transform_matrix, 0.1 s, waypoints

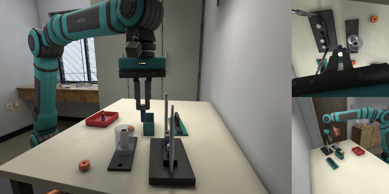R 812 -213 985, 0 0 -100, -90 -43 0, 13. Camera 961 -565 1090, -36 91 -22, 93 36 -2
matrix: 0.430 -0.903 -0.005 0.812 -0.903 -0.430 0.001 -0.213 -0.003 0.004 -1.000 0.985; gripper: 0.013

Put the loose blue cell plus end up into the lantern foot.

matrix: 0.469 -0.883 0.003 0.882 -0.883 -0.469 -0.013 -0.233 0.013 0.003 -1.000 0.969; gripper: 0.008
